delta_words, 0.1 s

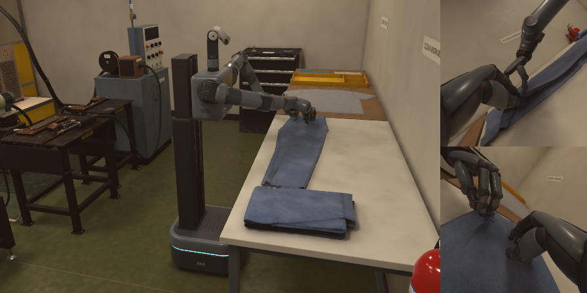R 539 744 2257, 19 92 33, 45 -38 81, 16, tips 17 30 123, 25 63 125, 6 63 124, -14 63 121. L 461 731 2325, 48 68 -55, -44 73 52, 0, tips 17 -39 125, 24 -53 126, 6 -52 127, -13 -48 121. Base. Camera 1590, -1 37 93, 100 2 0

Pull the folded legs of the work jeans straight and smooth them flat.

R down 3 tipaway 0 open 5t499494501i500500500m500500500r500500500 L left 2 down 2 away 4 tipnear 1 tipright 1t501483494i499508497m500508496r500500500 B500500500
